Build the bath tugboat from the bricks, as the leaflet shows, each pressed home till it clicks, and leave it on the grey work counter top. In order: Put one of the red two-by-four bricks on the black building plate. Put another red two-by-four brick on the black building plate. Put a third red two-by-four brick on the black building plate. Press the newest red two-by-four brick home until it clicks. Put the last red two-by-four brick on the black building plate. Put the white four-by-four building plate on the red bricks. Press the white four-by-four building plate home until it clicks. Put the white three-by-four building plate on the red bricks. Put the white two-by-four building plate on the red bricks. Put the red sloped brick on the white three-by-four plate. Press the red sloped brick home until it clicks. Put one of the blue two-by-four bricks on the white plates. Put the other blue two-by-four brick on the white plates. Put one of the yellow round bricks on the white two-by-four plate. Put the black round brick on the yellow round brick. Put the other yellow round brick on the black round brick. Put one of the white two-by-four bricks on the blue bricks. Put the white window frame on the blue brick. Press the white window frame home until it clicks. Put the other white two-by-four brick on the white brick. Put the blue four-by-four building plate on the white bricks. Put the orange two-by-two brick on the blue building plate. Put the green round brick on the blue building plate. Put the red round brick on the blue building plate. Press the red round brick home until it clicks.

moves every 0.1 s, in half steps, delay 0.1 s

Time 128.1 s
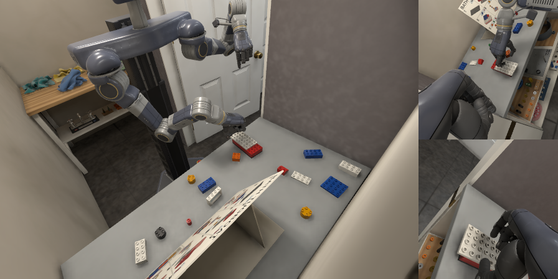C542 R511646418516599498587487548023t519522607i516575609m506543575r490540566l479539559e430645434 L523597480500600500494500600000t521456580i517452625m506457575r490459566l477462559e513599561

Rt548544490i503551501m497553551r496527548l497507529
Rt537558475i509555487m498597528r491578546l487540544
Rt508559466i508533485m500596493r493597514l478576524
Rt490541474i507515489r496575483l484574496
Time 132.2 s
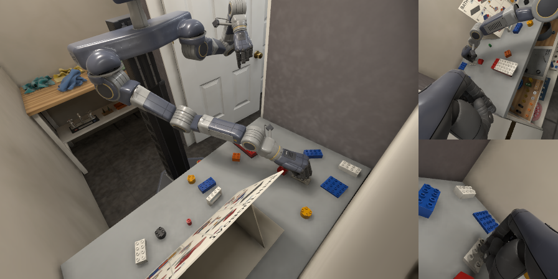C542 R564657363531594487587466464000t521544581i517547624m506543574r490541566l478538559e457619416 L523597480500600500494500600000t521456580i517452625m506457575r490459566l477462559e513599561

R472508489
R460508481501500502500i500499500
R450508477i500499500
R447500474i500498500e480528508
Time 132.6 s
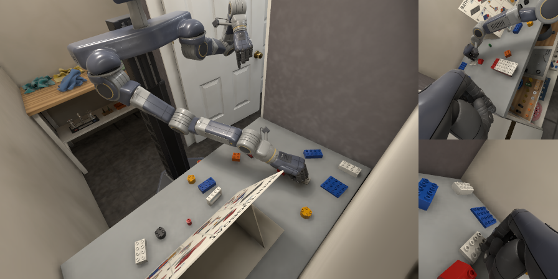C542 R559658360532594487586465464000t521544581i517549625m506543574r490541566l478538559e454623417 L523597481500600500494500600000t521456580i517452625m506457575r490459566l477462559e513599561

R447496476i500499500e481524507
R453498480
R463498482
R481494490i500501500
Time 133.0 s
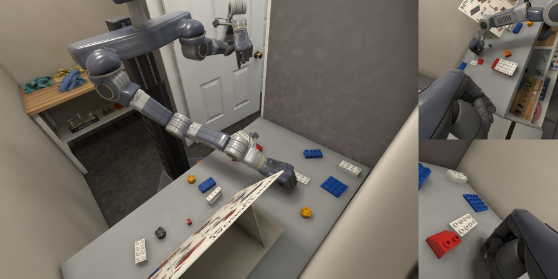C542 R548658355532594487586465464000t521544580i517547624m506543574r490541566l478538559e450629419 L523597480500600500494500600000t521456580i517452625m506457575r490459566l477462559e513599561

R495490498
R498478501
R496468501i500499500
R496476501i500498500
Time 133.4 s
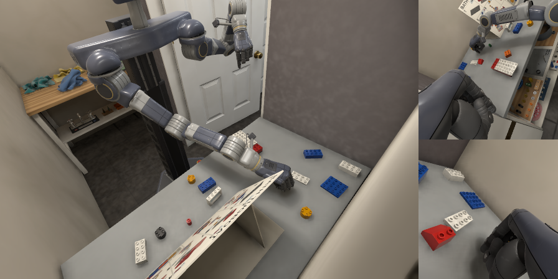C542 R546656354532594487586465464000t521544580i517548624m506543574r490541566l478538559e449630419 L523597480500600500494500600000t521456580i517452625m506457575r490459566l477462559e513599561

Ri500499500
Ri500501500
R497500499
R501500502
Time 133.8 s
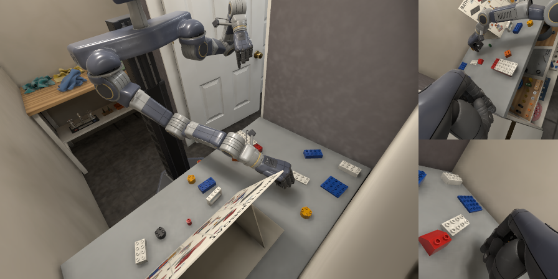C542 R546653354532594487586465464000t521544580i517547624m506543574r490541566l478538559e449629419 L523597480500600500494500600000t521456580i517452625m506457575r490459566l477462559e513599561

R523500515i500502501
R550502530i500502501
R561502534
R558504533
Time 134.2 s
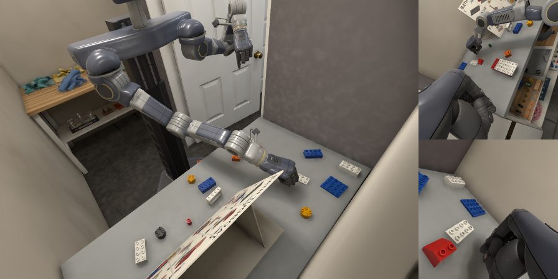C542 R552654357532594487587466464000t521544580i518547624m506543574r490541566l478538559e452626419 L523597480500600500494500600000t521456580i517452625m506457575r490459566l477462559e513599561

R542508524
R526514516
R509516507
R501514502
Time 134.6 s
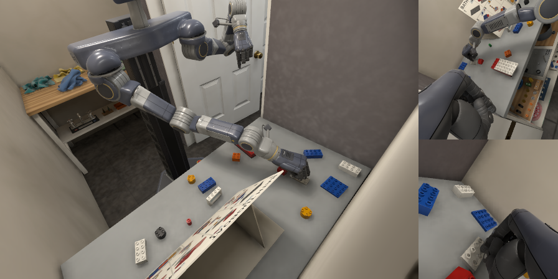C542 R563657363532594487587466464000t521544580i518548625m506543574r490541566l478538559e456620417 L523597480500600500494500600000t521456580i517452625m506457575r490459566l477462559e513599561

R496510500
Ri499501500
hold
hold
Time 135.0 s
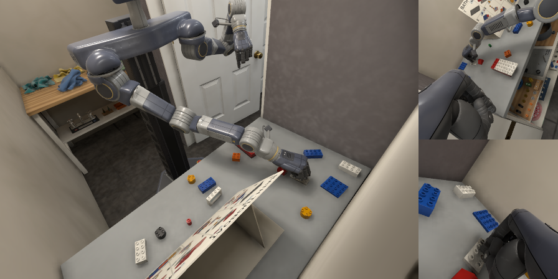C542 R563657363533594487586465463000t521544580i518548624m506543574r490541566l478538559e456620417 L523597481501600500494500600000t521456580i517452625m506457575r490459566l477462559e513599561

R494514500i499501501
R494518500i499502501
Ri500501500
R494518500
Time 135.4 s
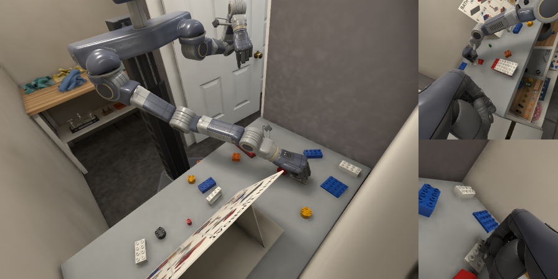C542 R563657363533593487586464463000t521544580i517547624m506543574r490541566l478538559e456620417 L523597481500600499494501600000t521456580i517452625m506457575r490459566l477462559e513599561

hold
Ri499503501
R494518500i499504502
R494508500
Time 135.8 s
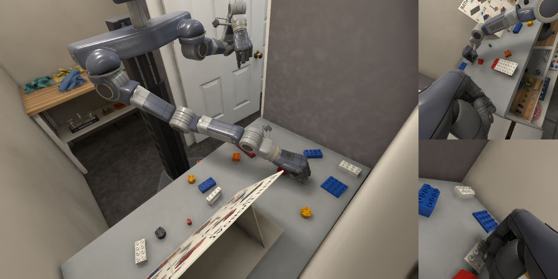C542 R563657363534593487586464463000t521544580i517548624m506543574r490541566l478538559e456620417 L523597481500600500494500600000t521456580i517452625m506457575r490459566l477462559e513599561

R494500500i500501500
R498492501i500499499
R501486504
R510486513
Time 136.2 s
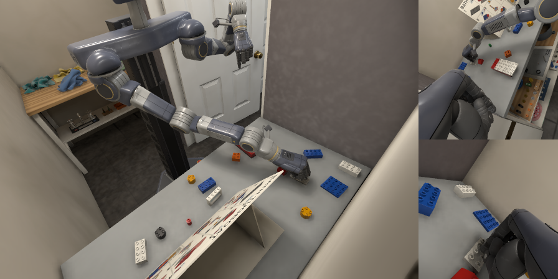C542 R563657363532594487586466463000t521544580i517546624m506543574r490541566l478538559e456620417 L523597480500600500494500600000t521456580i517452625m506457575r490459566l477462559e513599561

R517494521i500502501
R519504521i500502501
R515510516
R507514506
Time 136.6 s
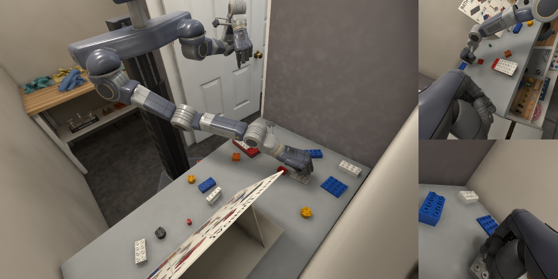C542 R567656366532594487586466464000t521544580i518547624m506543574r490541566l478538559e458618417 L523597481500600500494500600000t521456580i517452625m506457575r490459566l477462559e513599561

R500512500
R493508498
R490502497
R487500494
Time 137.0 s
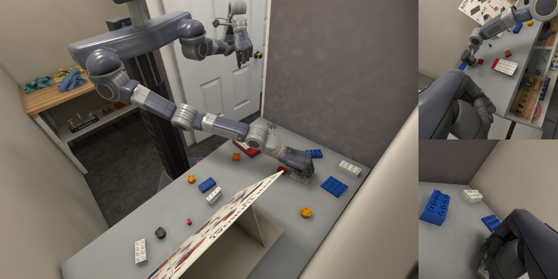C542 R568659367532594487586466463000t521544580i518548625m506543574r490541566l478538559e458617417 L523597480500600500494500600000t521456580i517452625m506457575r490459566l477462559e513599561

R483498490
R478500487
R473498485
R472498483e492512507
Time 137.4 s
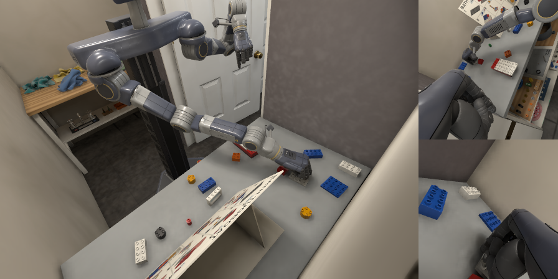C542 R565659365532594487586465463000t521544580i518548625m506543574r490541566l478538559e457620417 L523597481500600500494500600000t521456580i517452625m506457575r490459566l477462559e513599561

R472498483
R474498482
R474500482
R476498484
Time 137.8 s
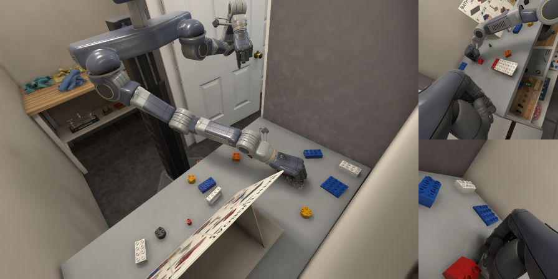C542 R559659361532594487586465464000t521544580i518548625m506543574r490541566l478538559e455623418 L523597481500600500494500600000t521456580i517452625m506457575r490459566l477462559e513599561

R480498488
R490492495
R498486501
R499474503
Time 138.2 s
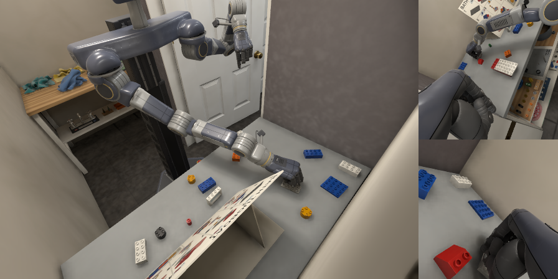C542 R555658359532594487586465464000t521544580i518548625m506543574r490541566l478538559e453625418 L523597480500600500494500600000t521456580i517452625m506457575r490459566l477462559e513599561

R496466500
R496476500
R497490499
hold
